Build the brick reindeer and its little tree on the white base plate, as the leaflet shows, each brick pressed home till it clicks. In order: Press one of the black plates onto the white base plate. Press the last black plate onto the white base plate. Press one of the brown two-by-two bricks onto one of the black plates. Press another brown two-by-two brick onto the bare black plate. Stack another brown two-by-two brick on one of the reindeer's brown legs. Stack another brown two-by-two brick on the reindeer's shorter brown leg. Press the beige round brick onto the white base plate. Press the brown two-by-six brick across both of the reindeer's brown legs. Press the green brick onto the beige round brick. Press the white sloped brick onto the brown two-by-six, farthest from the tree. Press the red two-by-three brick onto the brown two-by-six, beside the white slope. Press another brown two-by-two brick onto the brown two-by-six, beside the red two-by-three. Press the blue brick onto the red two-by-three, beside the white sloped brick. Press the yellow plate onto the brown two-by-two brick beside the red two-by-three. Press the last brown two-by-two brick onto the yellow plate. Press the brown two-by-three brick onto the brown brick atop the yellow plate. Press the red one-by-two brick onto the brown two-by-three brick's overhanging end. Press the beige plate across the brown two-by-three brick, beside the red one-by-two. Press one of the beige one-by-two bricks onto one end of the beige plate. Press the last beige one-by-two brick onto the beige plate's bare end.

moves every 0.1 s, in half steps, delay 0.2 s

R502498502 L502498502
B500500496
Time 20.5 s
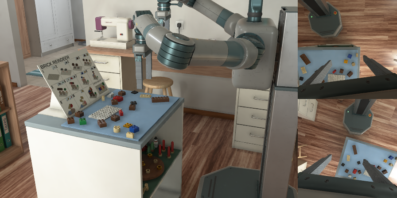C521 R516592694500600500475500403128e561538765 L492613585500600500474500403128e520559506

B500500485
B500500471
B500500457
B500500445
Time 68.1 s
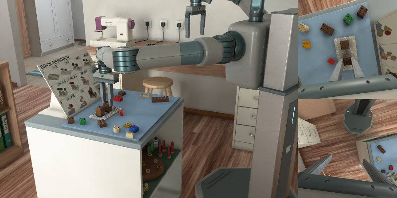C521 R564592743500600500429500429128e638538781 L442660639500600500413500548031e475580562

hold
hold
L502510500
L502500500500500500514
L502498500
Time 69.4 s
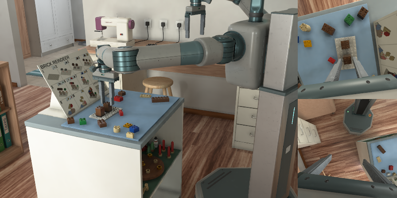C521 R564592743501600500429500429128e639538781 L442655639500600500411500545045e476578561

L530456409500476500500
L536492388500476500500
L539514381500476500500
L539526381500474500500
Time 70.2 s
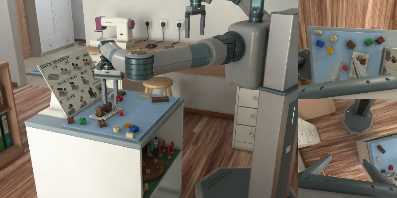C521 R564592743501600500429500429128e639538781 L451648611499600501402499519042e491580535

L533544402500476500500
L526540422500478500500e554510453
L520534441500482500500e539508468
L512522467e523508481
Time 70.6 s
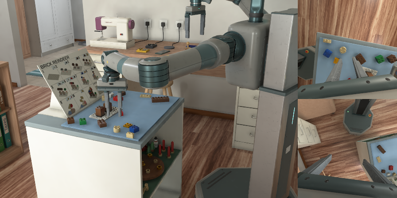C521 R564592743501600500429500429128e639538781 L457655593500600500400500505042e503582521

L507510484
hold
hold
hold
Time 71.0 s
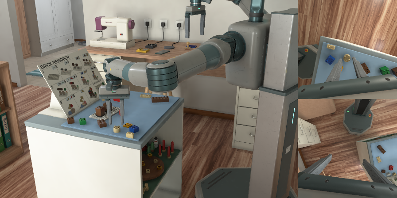C521 R564592743501600500429500429128e638538781 L459660585500600501400500497042e509583516

L504514499
L506530499
L506540499
L504536501
L502522502
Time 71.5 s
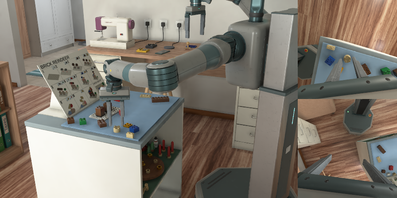C521 R564592743501600500429500429128e638538781 L459663585500600500400500497042e509583517

hold
hold
L502498500500500500460
hold
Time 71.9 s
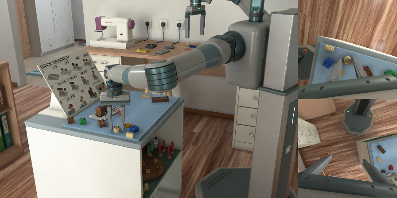C521 R564592743501600500429500429128e638538781 L459668585500600500400500497042e509583517

hold
hold
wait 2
L502468502
L499442508
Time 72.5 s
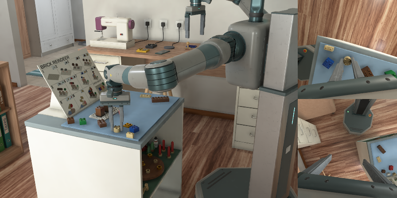C521 R564592743501600500429500429128e638538781 L459668585500600500400500497030e508583517

L491426540500504500500
L482428579500510500500
L474440613498518500500
L469450628498522500500
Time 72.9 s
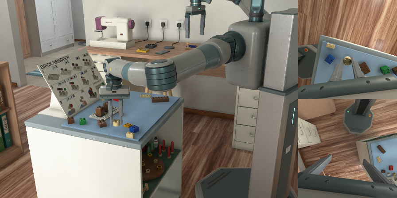C521 R564592743501600500429500429128e639538781 L458658590500600501400500499030e505582520

L468458634500524500500
L468462634500526500500
Re498502500 L470466634500526502500e420478615
L468468636500526502500e425476620
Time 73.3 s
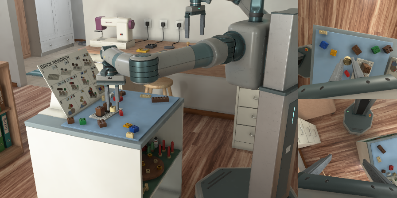C521 R564592743501600500429500429128e638538781 L453651609500600500401501511030e494581532

L466472636502524502500e432476625
L467476638502524502500e440478625
L466486636502524502500e445482632
L471500629500526502500
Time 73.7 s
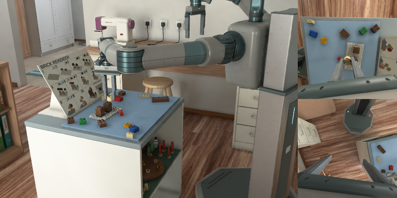C521 R564592743501600500429500429128e638538781 L446646635501600500404501527030e478576556

L480538591500526502500
L491574549500524502500
L499588514502522502500
L500578502502518502500
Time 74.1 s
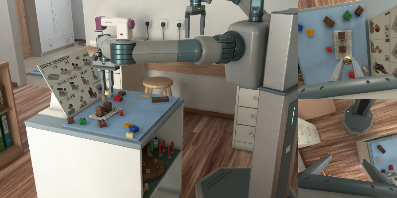C521 R564592743501600500429500429128e638538781 L442651652500600499409501541030e472576573

L502554498
L502534500
L502516500500502500500
hold
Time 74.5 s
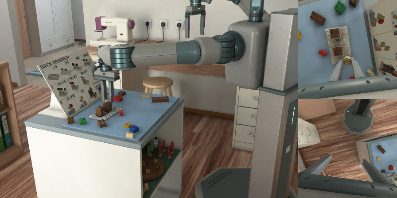C521 R564592743501600500429500429128e639538781 L442662652500600500412500548030e472581574

hold
hold
L503502504
L501506508
L499506508
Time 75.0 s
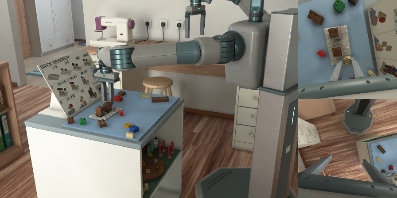C521 R564592743501600500429500429128e639538781 L441663652500600500413500549030e472581574

L501506504
L500506500
L502510500
L502518500e498500509
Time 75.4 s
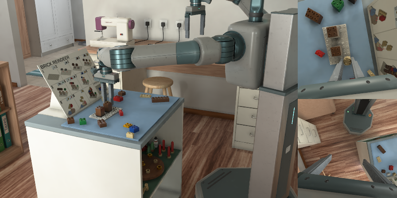C521 R564592743501600500429500429128e638538781 L441665654500600500413500549030e471582575

L502526502
L502526500
hold
hold
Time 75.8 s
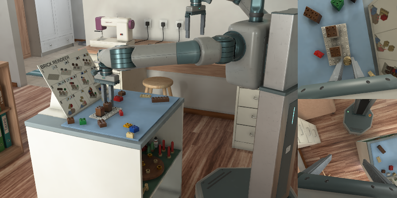C521 R564592743500600500429500429128e638538781 L441667653500600500413500549030e471581576

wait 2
L502510500
L504500499500500500510
L504498499
hold
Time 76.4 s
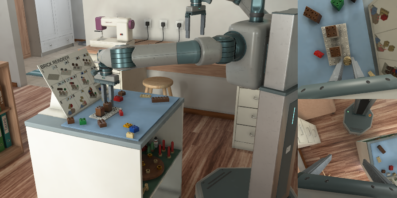C521 R564592743500600500429500429128e638538781 L441667653500600500413500549030e471581576

hold
L504490499500502502500
L502468500500510502500
L504444501500518500500
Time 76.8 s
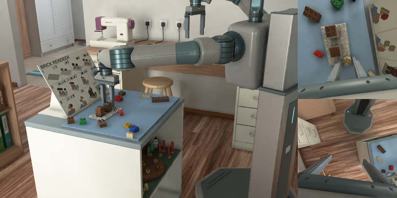C521 R564592743501600500429500429128e638538781 L441667654500600500413500549040e471582576

L521422506500528500500
L545416514500534500500
L578436524500538500500
L602460532500538500500
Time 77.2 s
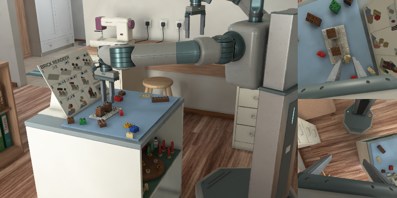C521 R564592743501600500429500429128e639538781 L442660654500600500417500556040e471579574

L619486537500538500500e496488521
L623498538500538500500
L625504540500538498500
L625508540500538498500
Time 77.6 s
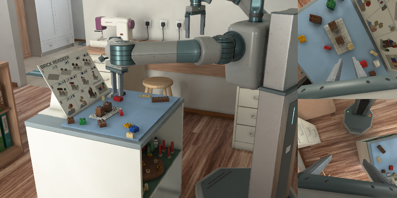C521 R564592743501600500429500429128e639538781 L456652659499600500431499573040e471577575

L627512539500538498500
L625516540500540498503
L625518540500540498500
L623520538500540498500e490502579
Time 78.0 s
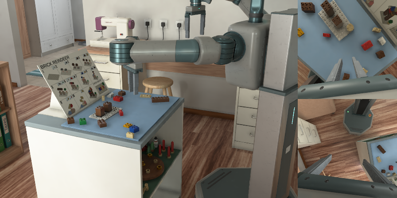C521 R564592743501600500429500429128e638538781 L477653665499600500449499586040e470576581

L619520537500538498500e493506585
L608522533500538500500e495508582
L591522528500534500500
L569518520500528498500
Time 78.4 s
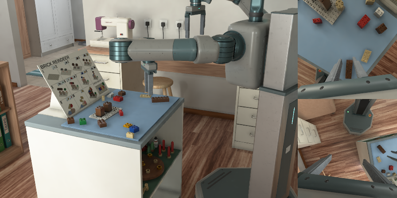C521 R564592743501600500429500429128e638537781 L497656672500600500470500596043e468577593

L541514513
L521508504
hold
hold
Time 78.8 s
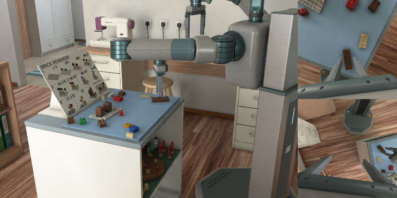C521 R564592743501600500429500429128e638538781 L510660676500600500488500599043e468579604

hold
L502514498
L502532498
L502540498
L502536500
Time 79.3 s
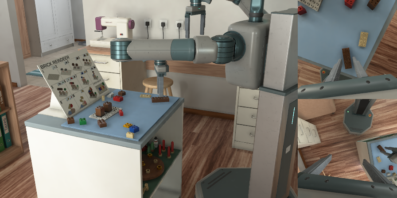C521 R564592743501600500429500429128e638538781 L511661676500600500488500599043e468580604

L502524500
hold
hold
L502498500500500502460
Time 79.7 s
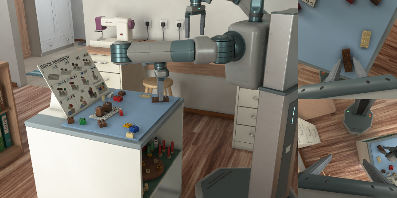C521 R564592743501600500429500429128e638538781 L511667676501600500488500599043e468583605

L502498500500500502460
L502498500500502500470
hold
L502498498500500500500
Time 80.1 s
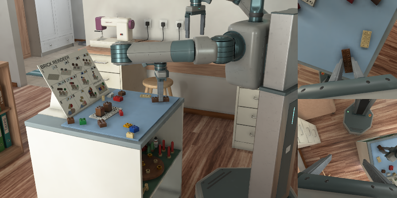C521 R564592743501600500429500429128e638538781 L511668676500600500488500599031e468584605

hold
hold
hold
hold
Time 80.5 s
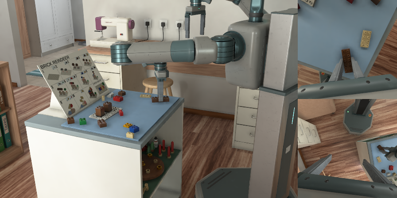C521 R564592743501600500429500429128e638538781 L511668676500600500488500599031e468584605

L486480490500492500500
L468460480500482500500
L440446462502472500500
Re498500500 L419444448500466500500e505466406
L403450437500462500500
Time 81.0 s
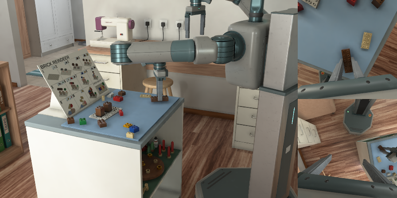C521 R564592743501600500429500429128e638538781 L509665675500600500484500599031e468582602

L394454432500462500500
L391460431500460500500
L391464429498462502500
L391468429498460502500
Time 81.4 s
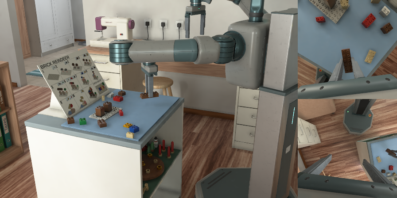C521 R564592743501600500429500429128e639537781 L494657665501600500464500593031e469578584

L389470429498462502500e521490429
L389472429500462500500
L389476429500462500500
L389478429500460502500
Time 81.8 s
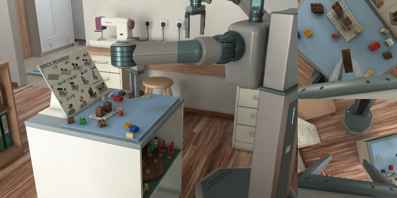C521 R564592743501600500429500429128e639538781 L475651654500600500444500583031e473577569

L389484429498460502500
L394490432498460502500
L403496439498462502500
L421506450498466502500e504498491
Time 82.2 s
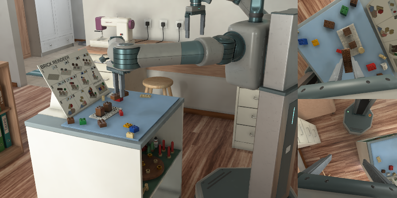C521 R564592743501600500429500429128e639538781 L456648642501600501426500568031e477577559

L442514464498474502500
L468518480498484502500
L488518490500492502500
L497512496
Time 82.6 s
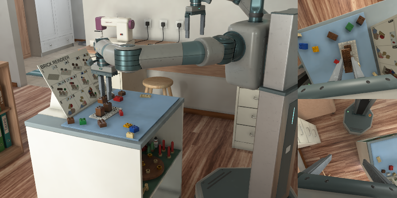C521 R564592743501600500429500429128e639538781 L440649632501600500414501551031e478577556

hold
hold
hold
L501502504
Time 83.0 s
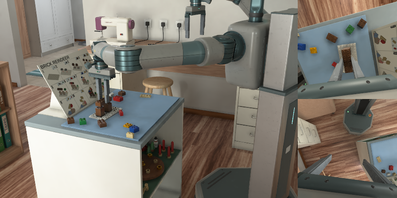C521 R564592743501600500429500429128e639538781 L439652631500600500413500549031e478577555

L499506506
L499508506
L501506504
L502506502
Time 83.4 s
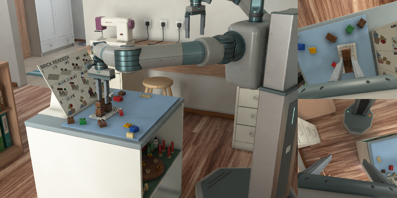C521 R564592743501600500429500429128e639538781 L439653632500600500413500549031e478578556

L502510500
L502526500
L502540500
L502542500
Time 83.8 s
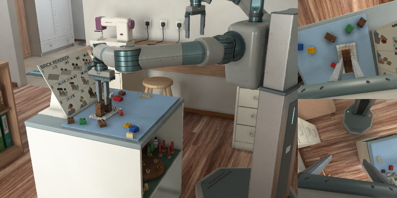C521 R564592743501600500429500429128e639538781 L438654632500600500413500549031e478578556

L502538500
hold
hold
hold
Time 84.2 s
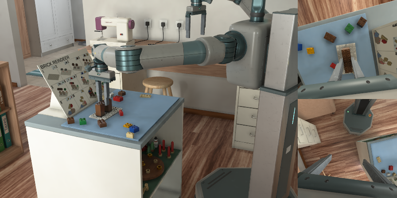C521 R565592743500600500429500429128e638538781 L438655632499600501413499549031e478578557

hold
L504518499
L504502499500498498514
L504498499
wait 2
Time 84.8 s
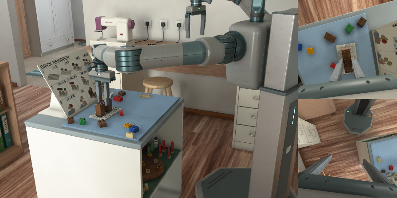C521 R564592743500600500429500429128e638538781 L439656632500600500413500549044e478579557

L506486499
L502472500
L500454500
L492432491500490500500
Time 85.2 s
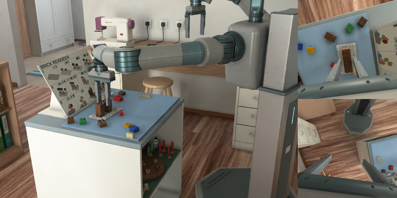C521 R564592743500600500429500429128e639538781 L439655632500600500412500548045e478579557

L484422479500478500497
L466440458500466500500
L450470440500458500500
L440506430498452500500e508496486
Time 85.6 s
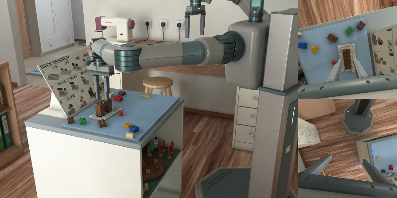C521 R564592743501600500429500429128e639538781 L437644630500600501409500541042e479576555

L438528428498452500500e504504489
L439542432498452500500e505506493
L443552433500452502500
L450558440500452502500
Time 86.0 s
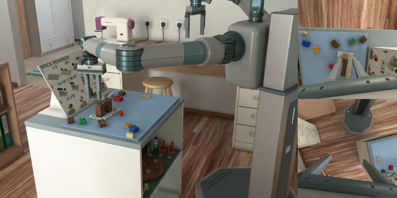C521 R564592743501600500429500429128e639537781 L427645619501600500401501516042e480577552

L458558449500452502500
L469556463498458502500
L481546475498466502500
L492528487498478502500
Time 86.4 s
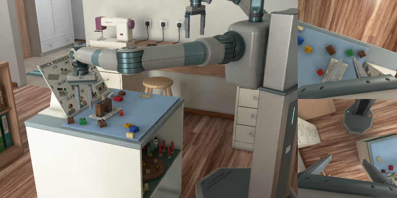C521 R564592743501600500429500429128e639538781 L419654610501600501400501491042e480579551

L497512494
hold
L502498500
hold
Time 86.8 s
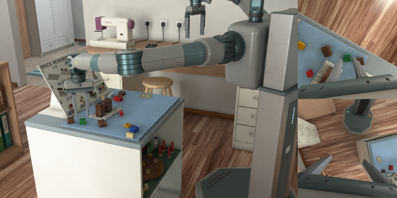C521 R564592743501600500429500429128e639538781 L416660607500600500403500475042e480580552

hold
L504514501
L504530501
L504540499
L502536500
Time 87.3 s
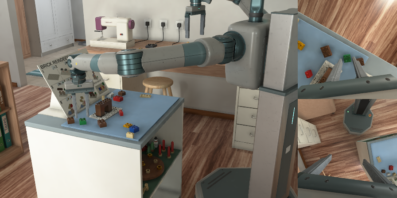C521 R564592743501600500429500429128e639538781 L416662607500600500403500475042e480580552

L502522500
hold
hold
L502498500500500500460
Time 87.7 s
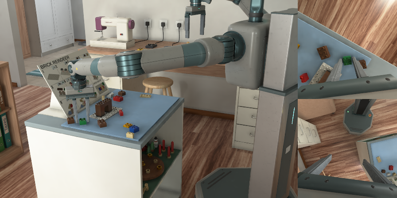C521 R564592743501600500429500429128e639538781 L416668607500600500403500475042e480582553

hold
hold
hold
hold
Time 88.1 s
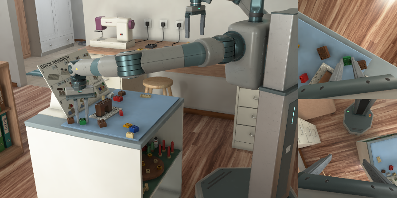C521 R564592743501600500429500429128e639538781 L416668607500600500403500475031e480582553

hold
L502468502
L505438505
L516406521500508500500
L530396543500518500500
L544400571500530500500e490472522
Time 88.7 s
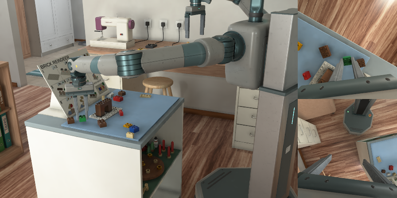C521 R564592743501600500429500429128e639538781 L416662607500600500403500475031e480581552

L556416593500536500500e482474536
L563434608500540498500e479474549
L568448615500542498500e476476557
L571460619500542498500
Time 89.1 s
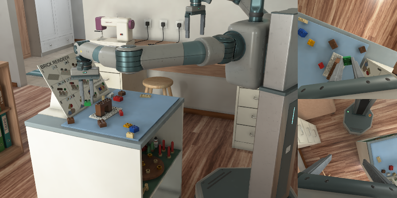C521 R564592743501600500429500429128e639537781 L424646622499600500400499495031e478576555

L573470621500542500500
L571484621500540500500
L568504613502540500500
L550544580502542500500
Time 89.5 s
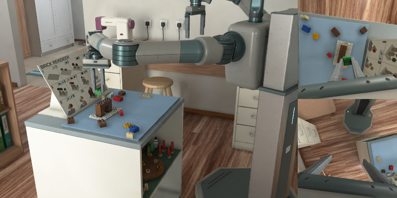C521 R564592743501600500429500429128e639538781 L434641639500600500401500516031e475574563

L528578544502540500500
L511588514502536500500e495528515
L504576501502530500500e496522511
L502552500
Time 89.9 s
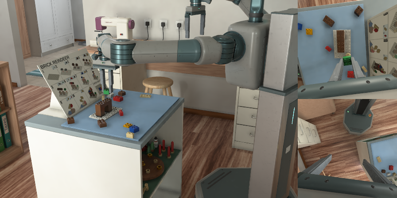C521 R564592743501600500429500429128e639538781 L442651652500600500409500541031e472577573

L502534500
hold
hold
hold
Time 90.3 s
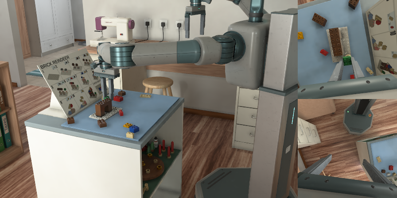C521 R564592743501600500429500429128e639538781 L442658652500600500413500548031e472578573

hold
L501502504
L499506508
L499508508
L501506504
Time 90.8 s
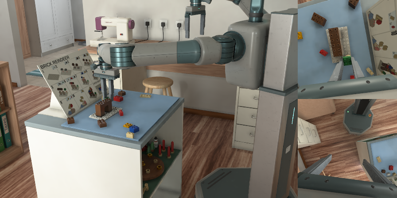C521 R564592743501600500429500429128e639538781 L441659653500600500412500548031e472579574

L502506502
L504510499500502500500
L504518499
L502526500
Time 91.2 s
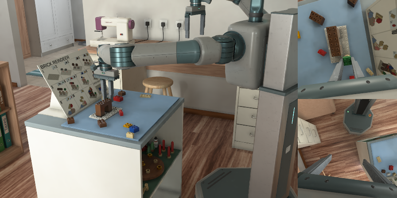C521 R564592743501600500429500429128e639538781 L441660653500600500412500548031e471579574

L502528500
hold
hold
hold
